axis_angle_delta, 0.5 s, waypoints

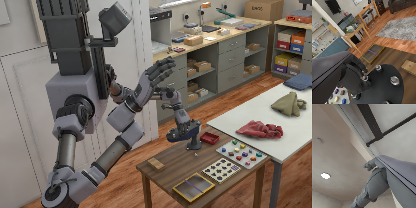R 429 -272 830, 91 40 9, 0 -23 97, 96, tips 15 -12 123, 26 105 124, 5 106 125, -16 106 122, -40 102 103. L 419 378 190, 2 -5 -100, -48 88 -5, 23, tips 15 -28 124, 22 -68 126, 5 -64 125, -12 -42 58, -28 -39 53. Base. Camera 514 -1243 1232, -13 88 -46, 99 11 -7

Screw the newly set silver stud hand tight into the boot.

right position: 0.0 0.0 0.0; rotation: 0.74 -0.20 -0.64 0.2; index: 0.0 0.0 0.0; ring: 0.0 0.0 0.0
left rotation: 0.01 -0.01 1.00 55.9; gripper: 2.5; thumb: 0.0 0.1 0.0; index: 0.0 0.2 0.0; middle: 0.0 -0.3 0.0; ring: 0.0 0.2 0.7; little: 0.0 0.2 0.7
base: 0.0 0.0 0.0
